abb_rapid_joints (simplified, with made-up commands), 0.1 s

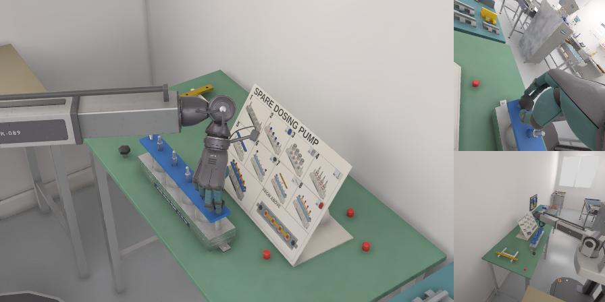R joints 24 90 213 -35 -101 106, 618 -373 140, 1 0 -100, -69 -72 0, 32, tips 13 24 121, 24 71 123, 5 70 122, -8 28 65, -17 30 57. Torso joints 695. Base. Camera 86 -1389 1220, 38 68 -63, 87 -49 -1
MoveAbsJ [24.0,89.7,212.8,-35.2,-101.2,106.5], v10, fine, tool0;
g_MoveTo 31.6;
Set_thumb [13.1,23.5,121.3];
Set_index [23.5,70.6,122.8];
Set_middle [5.2,69.6,122.2];
Set_ring [-7.6,28.3,65.0];
Set_little [-17.0,30.4,57.1];
Set_torso [694.5];
Set_base [0.0,0.0,0.0];

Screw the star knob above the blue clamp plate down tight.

MoveAbsJ [24.2,89.7,163.1,-36.6,-85.8,85.4], v1500, fine, tool0;
g_MoveTo 43.6;
Set_thumb [14.1,17.4,121.4];
Set_index [23.5,76.3,122.8];
Set_middle [6.2,76.7,122.2];
Set_ring [-7.6,28.3,69.0];
Set_little [-17.0,30.4,60.6];
Set_base [0.2,0.0,0.0];
